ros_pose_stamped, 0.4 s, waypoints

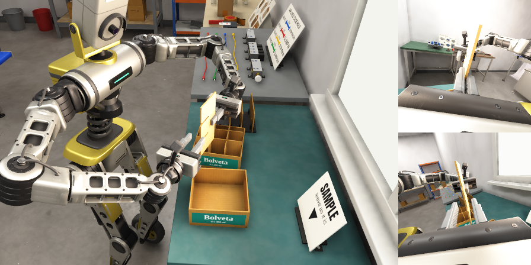R 420 -84 300, 0 100 0, 100 0 0, 32. L 421 24 301, 0 -100 0, -100 0 0, 3. Base. Camera 745 -724 875, -35 71 -61, 90 44 1
right_pose: {position: {x: 0.4204, y: -0.0842, z: 0.3001}, orientation: {x: -0.500, y: -0.500, z: -0.501, w: 0.499}}
right_gripper: {position: 0.0317}
left_pose: {position: {x: 0.4211, y: 0.0243, z: 0.3008}, orientation: {x: 0.499, y: -0.499, z: 0.501, w: 0.501}}
left_gripper: {position: 0.0033}
base: {forward: 0.0000, left: 0.0000, turn_left: 0.000}

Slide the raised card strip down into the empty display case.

right_pose: {position: {x: 0.4208, y: -0.0224, z: 0.3005}, orientation: {x: -0.500, y: -0.500, z: -0.501, w: 0.499}}
left_pose: {position: {x: 0.4207, y: 0.0245, z: 0.3007}, orientation: {x: 0.500, y: -0.499, z: 0.500, w: 0.501}}
left_gripper: {position: 0.0000}
